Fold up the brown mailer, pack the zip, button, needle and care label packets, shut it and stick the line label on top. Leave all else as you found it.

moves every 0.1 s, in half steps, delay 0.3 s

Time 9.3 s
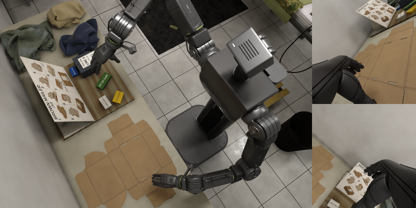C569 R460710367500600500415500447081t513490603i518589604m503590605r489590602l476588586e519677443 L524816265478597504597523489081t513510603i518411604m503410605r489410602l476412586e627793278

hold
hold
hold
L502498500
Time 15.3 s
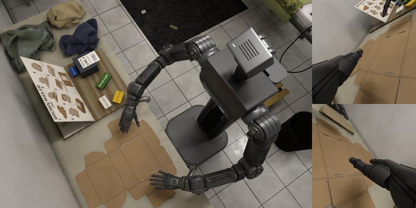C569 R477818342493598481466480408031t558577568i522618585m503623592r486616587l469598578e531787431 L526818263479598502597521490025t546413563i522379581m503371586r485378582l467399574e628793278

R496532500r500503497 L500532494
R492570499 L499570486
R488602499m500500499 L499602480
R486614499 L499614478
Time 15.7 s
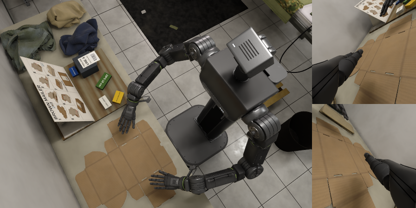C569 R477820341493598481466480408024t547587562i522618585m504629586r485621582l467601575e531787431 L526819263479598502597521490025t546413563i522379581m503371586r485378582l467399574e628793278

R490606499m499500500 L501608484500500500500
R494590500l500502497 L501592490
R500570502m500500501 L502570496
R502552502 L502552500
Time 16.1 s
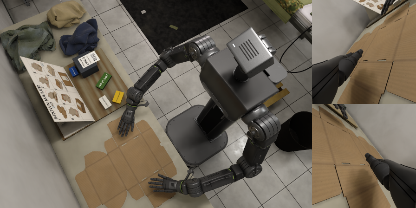C569 R475839341493598481466480408024t547587563i522618584m504629585r485622582l467601574e532790426 L525839259479598502597521489025t546413563i522379581m503371586r485378582l467399574e626794279

R502530502 L502532500e487506511
R504520502500500500500m500498502 L504518502m500501501r500501501
R512514507r500499501 L511512509r500502502
R527512516i500497503 L527510518i501503503m501503504l500498498
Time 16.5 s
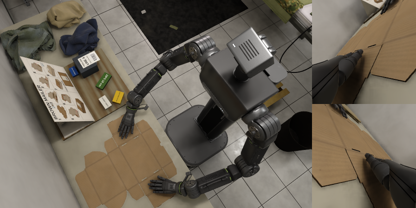C569 R474848341492597479466478408027t547587563i523621581m503632583r485623580l467601574e532791424 L526848259478597502597522490027t546413563i522378579m503368582r485376580l467399574e624795281

R546510529i500497503m501495505 L546508529i501504504m502504505r501503504l500498498
R565508540i501496503r501497504l499502497 L565506540i502504505r501504504l500499498
R583508552i502496503r501496505e559496554 L583506552i502505507m503505507l500499498
R594508558i502496503m502496505 L592506558i502505507m503506507r501505506l500498498
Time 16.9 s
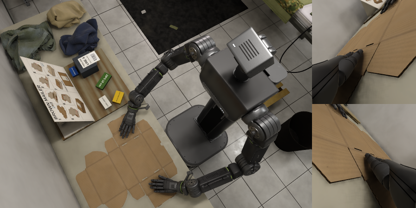C569 R477849343492597478466476409028t547587563i521623579m503633581r484624579l467602573e535791427 L529849261477597502597523490029t546413563i522377577m502366580r484375578l466397572e628795283

R600510561i503496503m502495506 L596506560m502507508r501505506l500499499
R598510561i503495503r501496504l500501498 L596508560i501504505m502507509r501506507
R591508556i503497501 L591508556i501504505m502508509r501505505l500499498
R581508549i503497501m501494507r501495505 L579508549i501505505m502509509r501505506e566474534
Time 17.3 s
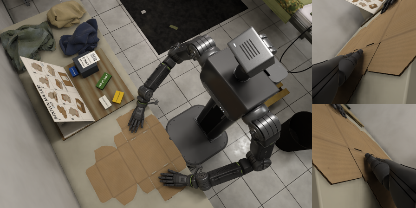C569 R493849352491597477466476409027t547587563i521622580m503632582r485623580l467602573e547789438 L544849270476597502597524490028t546413563i523377579m503368581r485377580l466396571e644793288

R563508540i502498501 L563508540m502508509e550480529
R550508531m501493508 L550510531m502510510l500499499e537484522
R537508522i501498502m501493509l500502497 L537510522i500506505m501509509r501505506
R527508516i501498503r502495506 L527510516i500506506m501510510
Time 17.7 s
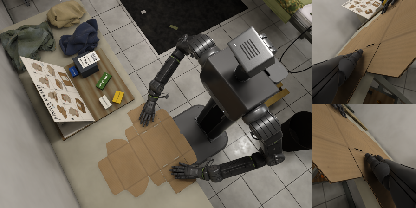C569 R507849361491597478466476409027t547587563i524621578m503632582r485623580l467602574e557784448 L558848279476597502597524490027t546413563i523378580m504369583r485377581l467397572e657788294

R517508509m502492509l499502497 L517510509l499499498
Ri500497504m502490511l499502496 Li500504504r501505505
Ri500497504m502489512r502494507l499502497 Li500504505
Ri500497504l500501498 Lm501510510l500499499
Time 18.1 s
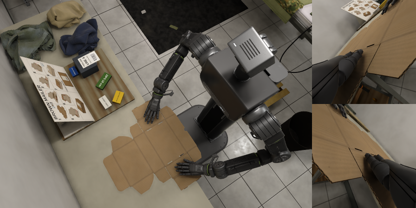C569 R512849364491597478466476409027t547587563i524622578m503632582r485623580l467602573e560782451 L563848282476597502596524490026t546413563i523379581m504370583r485378582l467396571e662786296

Ri500497504m502488513r502493508l500500499 Ll500499499
Ri500497504m503487513 L504508500i500505506
R508488501508494497500i499497504l500500499 L497484490501508492500i500506506m502510511r501505506l500499499
R514462497512488495500i499497504m503487513r502493507l500500499 L487452477501514492500m502511511
R531452488514480495500m503488512r502494506 L475438458501520492500m501510510
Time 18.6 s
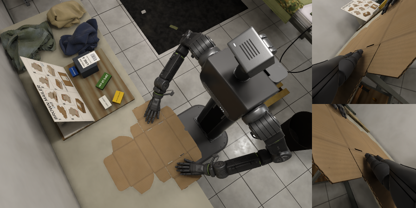C569 R512848364491597477466476409026t547587563i523621580m503631583r485623581l467601574e560782451 L563848282476597502597524490026t546413563i523379581m503370583r485378581l466396571e662786296

R550458475514472495500i500501500m502491508r501500500l499503496e498500498 L462442441500524496500i500498498m500503503r500499498e465490416
R589472458516464497500i500502498m500501500r499504496 L451460423500526498500i500496496m499494495r499497496e442492404
R626484442516458497500m498506494r498505495 L440476406500528498500i500495496m499492493r499496495e422494403
R632490443516460497500m498508493r498504496 L431484393500530498500i500497497m499493493e404498409
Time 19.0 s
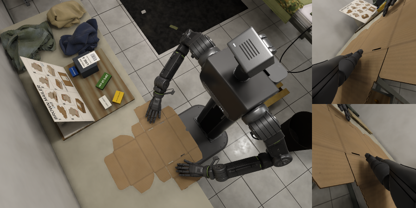C569 R515843363494598482473481406019t547587563i522618583m506619595r487616588l467600576e560781452 L560841277479598504596521482018t546413563i523385586m505380594r486383587l466396570e659784285

R613494451514464497500m498505494l500502497 L425488387500530500500
R572504469512474499500i500499500m499505494r500501499 L425490397500526502500
R537516486512482499500i500502497 L426494411500522502500
R512528497510490499500 L429504425502518504500
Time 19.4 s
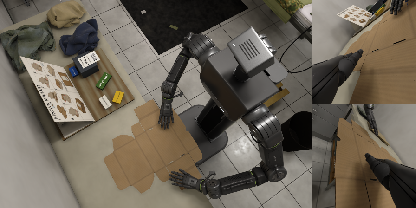C569 R536840354499600491496491400022t547587563i522618584m504625590r485621583l467601574e565785446 L549837261482598508591520465024t546413563i523380582m504372587r485379582l466396570e643784269

R504534502 L432516435503516508500
R500528502504498500500m500500501 L439526448505512510500
Rm500499502 L446530460505510512500
L453534489503510510500
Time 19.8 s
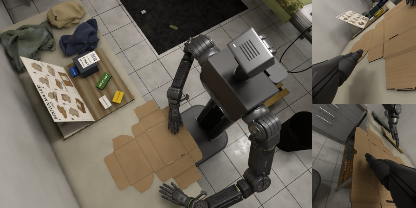C569 R543843351500600498507498400024t547587563i522618585m503629585r485622582l467601574e565788443 L536837244481597512585522452025t547413563i523380581m504372586r485379582l466396570e621784262

R502502502m500500499 L453534521503512508500
L449532551502514504500
Rm501500500 L444528566502516504500
Rm501499502 L439522580502516504500
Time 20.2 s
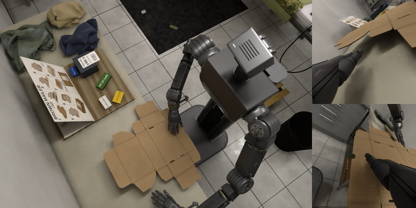C569 R542846351500600499507499400024t547587563i522618585m503629585r485622581l467601574e565788442 L525842239475595517579530447025t547413563i523380581m504372586r485379582l466396570e604782262

L436516590502514502500
L436512594502512502500
R502500500m500499501r500498501 L440506590500510502500
R502486498498500500500i500499500m500499501 L457504567
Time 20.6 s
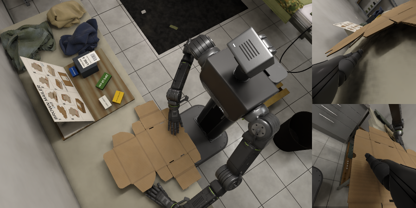C569 R542846351500600499507499400024t547587563i522618585m504630584r485623581l467602574e565788443 L515847251475594521573533440025t547413563i523380581m504372586r485379582l466396570e592782267

R503470492496502500500i500502497 L480500535500504500500
R503464482492508499500
R502468468490512499500r500500501 L502498502
R496480436484524501500r500501500
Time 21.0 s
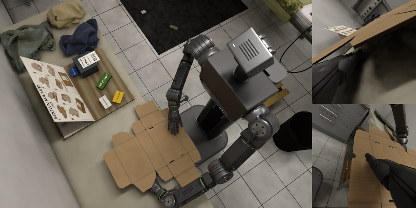C569 R542845351500600498507498400023t547587563i522617586m504629585r485621582l467602574e565788443 L505849265475594523569534436025t547413563i523380581m504372586r485379582l466396570e586783273

R486490403482536503500
R480496382482544503500
R478496378482546503500e549538389
R482504405486538503500e521526417
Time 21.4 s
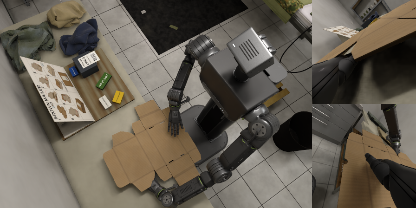C569 R542840343499600491497491400024t547587563i522618585m504629586r485622582l467602574e571792435 L505849266475594523569534436025t547413563i523380581m504372586r485379582l466396570e586783273

R492514441490526501500e501514454
R498530472494516502500e487508481
R501546490e478504495
R504548502504504500500e472504502
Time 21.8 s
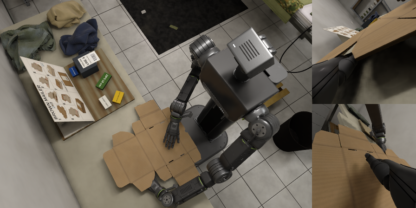C569 R538840323495598483472482406024t547587563i522618585m504629586r485622582l467602573e577797420 L505849266475594523569534436025t547413563i523380581m504372586r485379582l466396570e586783273

R505542512510502497500m500499500e468504506
R505530514512500495500i501501498m500498502e474504504
Re484502501
Ri501497503m500494508
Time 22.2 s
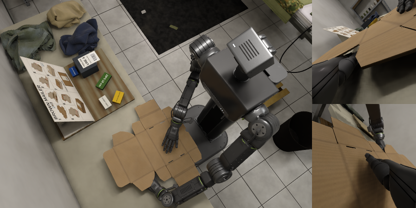C569 R538846321493598481467480408027t547587563i522621581m503632582r485624579l467602573e573798420 L505849266475594523569534436025t547413563i523380581m504372586r485379582l466396570e586783273

Ri501496504m500493509
Ri501496504m500492510r500495506l499501498
Ri501495504m501491511 L502494502500500500500
Ri501495505m501490512r501494507 L503480508502504502500
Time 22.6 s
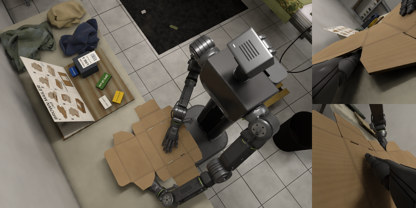C569 R538848322494598483467482407029t547587563i522624578m503634579r485625577l467603573e571797421 L505849266475594524569534436025t547413563i523380581m504372586r485379582l466396570e586783273

Ri502495504r501493508l500501497 L505462520504508504500
Ri502496503m501489513l500501497 L516446527504512504500
Ri502496504m501488513r501493508l500501497 L528440532504516502500
R504514506i501495505m501488513r501493508l500500499 L542446535502518502500
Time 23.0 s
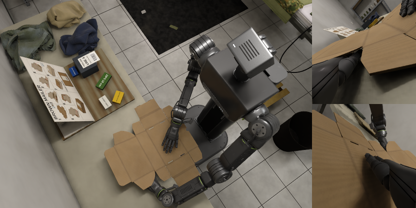C569 R538848322494598483467482407028t547587563i522623577m504633580r485625578l467602573e571797421 L505847267475594525568535435025t547413563i523380581m504372586r485379582l466396570e588784273

Rm500489512r500492509 L550454537502518500500t501500499e563512486
Ri500495506m500489513l500499500 L556468540500518500500e566506478
Ri500495506m500488513r500491509l499501498 L559480542500518500500e564500478
Ri500495506m500487514r500491510 L559496542500518500500e555502488
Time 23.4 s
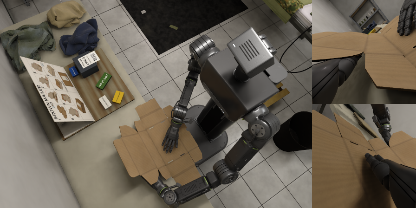C569 R538848322493598482467481408027t547587563i523622578m504633581r485624579l467602574e572797421 L510838272475593528561538430024t544412563i523380581m504371586r485379582l466396570e599787271

Ri500495506m500485515r501491510l499502497 L556508540500518500500t505501499e545500491
Ri500495506r501491510l500503496 L552522535500516500500t506502499e537500490
Ri500495507m501485515l500502497 L546532531t507502500e532500496
Ri500494507m501484515r501490510 L538538525500506500500t508503501e526504504
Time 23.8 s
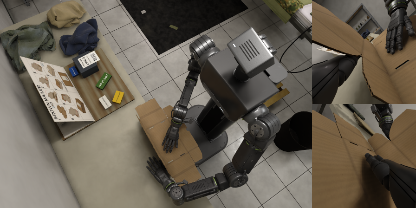C569 R538848322493598482467481408027t547587563i523621579m503632582r485623580l467601575e572797421 L520835279479593531553537424023t541411562i523380581m504371586r485379582l466396570e609788268

Rm501483516r501490509 L531538518
L521536513t508504501
R503518508512500495500i500494506m501483516 L513528509t507504502
Ri500494507 L504510504t508505502
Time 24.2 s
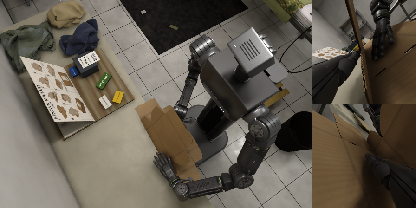C569 R538847322493598482467480408026t547587563i523621581m504631583r485622581l467601574e572797421 L528840284481593532549537421023t545411561i523380581m504371586r485379582l466396570e614788268

Rm501482516r501491509 L496488498496502500500
L485476487494502500500t510506505
Ri500495506 L474472476494500502500t510506504
Ri499495505m501481516 L457478457494496502500t510506504
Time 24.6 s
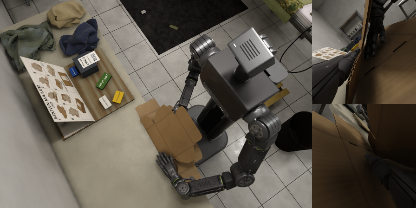C569 R538847322493598482467480408026t547587563i523620581m504630584r485621582l467601574e572797421 L530842285482593533549538421023t544411559i523380581m504371586r485379582l466396570e614788269

Ri499494506 L440484440496494500500t506505503
Ri499495505m501481517r501492508 L446490432496490500500
L464494432496488498500t500501501
L503500426492486495500t499500501
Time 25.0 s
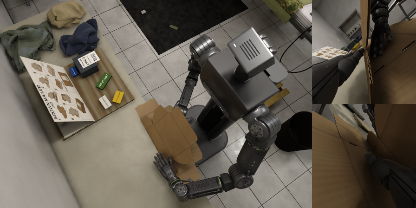C569 R538847322493598481467480408025t547587563i522620582m504630584r485621583l467601574e572797421 L525839280482593531549536421028t553416563i523380581m504371586r485379582l466396570e607786266

Ri500496503m501481516r501493507 L542504415486484493500t498499500
Ri500496503 L570510404483484489500t498498499
Ri500496503 L585512403483486487500t497497498
Ri500496502r501494506 L565510430487490489500t498498499
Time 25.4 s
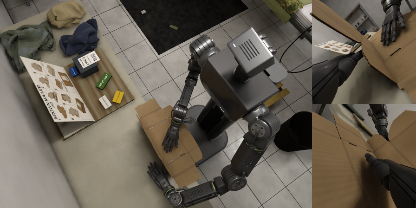C569 R538847322493598481467480408025t547587563i522619583m504629585r485621583l467602574e572797421 L520838266482595527556532424030t553417565i523380581m504371586r485379582l466396570e605783263

L534504464t496497498
Ri500496502 L511502491t496498499
Rr501494506 Lt497498499
Ri500496503m501480517
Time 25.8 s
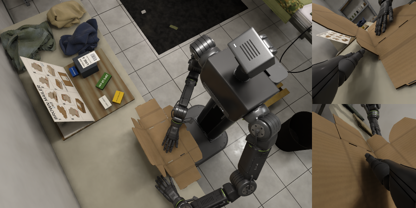C569 R538847321493598481467480408025t547587563i522620582m503629585r485621583l467602574e572797421 L533840251486598517564522426027t550415564i523380581m504371586r485379582l466396570e613781259

L500498502
Rm501479517l500502498
Ri499498503r501494506 L506498504496498496500t501500500
Ri499497504l499502497 L519494511485492487500
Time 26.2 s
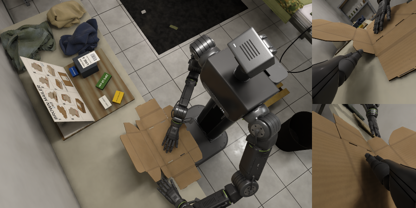C569 R538847322493598482467480408025t547587563i523619581m504630584r485621582l467602573e572797421 L534841250487598516564521426025t547413563i523380581m504371586r485379582l466396570e613780259

Ri499498503l499502498 L533490520477492480500
Ri499496504m501478518 L542482533481502483500t498499500e557482482
Ri499496505 L541478543489512489500t497499500e549480483
L537474551494514496500
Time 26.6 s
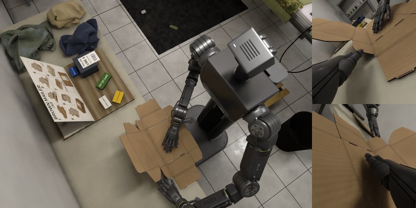C569 R538847322493598482467480408025t547587563i522620581m504630584r485621582l467603572e572797421 L536840251491599510567514427025t548413563i523380581m504371586r485379582l466396570e618780258

Ri500496505l500499501 L528474556498510498500t499500500
Ri500495505m501477519r501495506 L520476561500502500500t501500500
Ri500496505 L512480565502494500500
Rr501495505 L506486565500484498500
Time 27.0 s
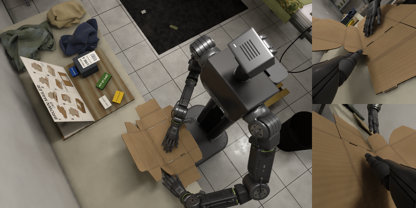C569 R538847322493598481467480408025t547587563i522620582m503630584r485621582l466605570e572797421 L543836258498600503564504423024t545412563i522380582m504371586r485379582l466396570e627777255

Rr501493507 L498488560500478498500
Ri500497504 L494492556496476496500m500499499
Rm501476519r501495505 L496496530498480498500m501498498
Ri500497503r501495504 L505502478502488502500m502498497
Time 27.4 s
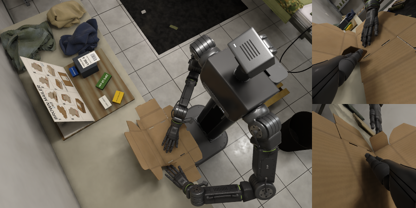C569 R538847322493598481467480408025t547587563i522620582m503630585r485621582l466603571e572797421 L545833269498600502568503427024t547413563i522380582m503372587r485379582l466396570e632777256

L516506439507494509500
L521508429509498511500m501498497
R504518506510500497500r501494505 L531508452507500511500m500499499
R502512504506500498500i500498502m502476519r501494506 L555508494506500506500
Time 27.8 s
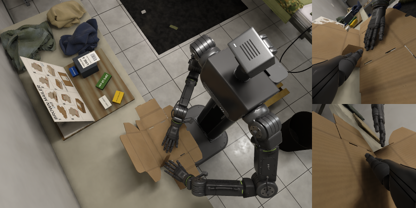C569 R538847322493598481467480408025t547587563i522620582m503630585r485621582l466603571e572797421 L546833269497600503576504435024t547413563i523380581m504372586r485379582l466395570e635776257

R502500504502500500500m502476519r501495505 L582506531504500504500
R502486504 L614506560
R502470506504498498500i500500499 L637506575502500502500
R498456506506494496500i500502497m501480514r500502499 L645506584502502504500
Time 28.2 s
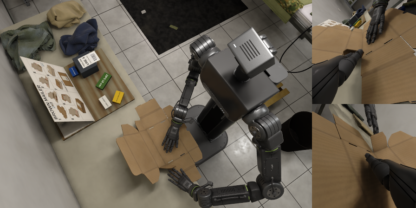C569 R538847321492598480467478408023t547587563i522618584m503627587r485619584l466603571e572797422 L553834264492599507576510436025t546413563i523380581m504371585r485379582l466395570e644772256

R486448505510484499500i500504496m500486509r499504497 L639510587506502504500
R468444504512466499500m500493503r499504496 L626516592509502509500
R452444503516446499500m499514490r499504496 L610526597513502511500
R440448504520430499500i501502497m499520486 L593538606515502515500
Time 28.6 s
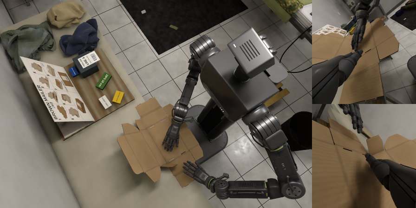C569 R538841322492598480469479407012t547587563i522616587m505608603r486617587l466603571e569797423 L577835277490599508575513436025t546413563i523380581m504371585r485379582l466395570e663757257

R431450508524420500500i501502497m499518487 L571550605515502517500
R429456507524418500500m499509492 L544560591515502517500
R437462508520428497500m500506493 L517570573513502515500
R460476505512454497500m500505495 L498578558511502511500
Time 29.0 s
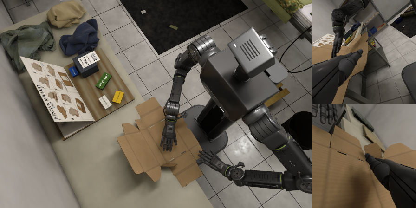C569 R528830322497600491508491401021t547587563i522619584m504622593r485622582l466603571e539794422 L597842297480597517573526437025t546413563i523380581m504371585r485379582l466395570e675756270

L491574544507502509500
R496496502 L492546526
L497520512l500501501
Ll500500499
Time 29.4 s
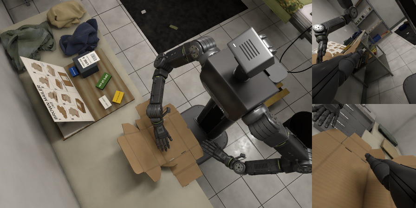C569 R520826323500600500539500408024t547587563i523619584m504628586r485622582l466603571e522787416 L598853308473593524570536438025t546413563i523380581m504371585r485379582l466395570e675770287

Ll500500499
Ll500501501
hold
Ri499500500
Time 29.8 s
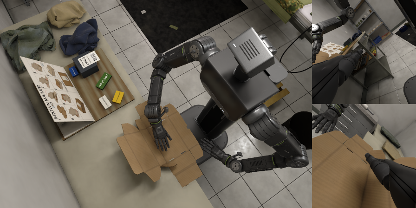C569 R520825323500600500540500408024t547587563i523619584m504629586r485622582l466603571e521787416 L598857310472593525569538438025t546413563i523380581m504371585r485379582l466396570e674772289

Rt506496502i499497503m500499501
Rt518477514i498489510m500491508r501496504l501499501
Rt515452529i497482514m500478515r502487511l503496505
Rt492430538i497478514m500472516r503482514l506493508
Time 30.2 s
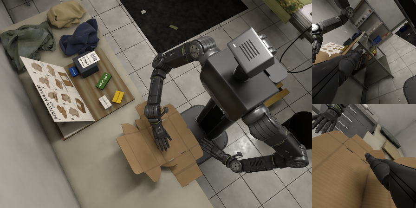C569 R520825323500600500540500408024t547587563i522618584m504629586r485622582l466603571e521787416 L598857310472593525569537438025t546413563i523380581m504371585r485379582l466397572e674772288

Rt453422529i497482509m500473511r503478515l508488512
Rt455444516m500482506r503482510l507490509
Rt467468502m500489502r502486506l504494505
Rt488487497r501492503l502496503
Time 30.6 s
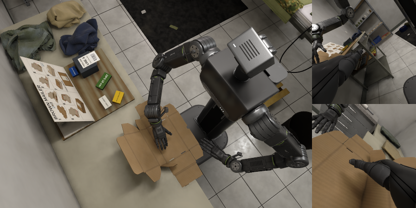C569 R520826323500600500540500408053t558535596i519595602m504605602r487608594l470599577e521787416 L598857310472593525569537438025t546413563i523380581m504371585r485379582l467397572e674772288

Rt492494498r500496501l501497502
Le501504514
Rt497499500 Le504510534
Rt499500500 Le505514550
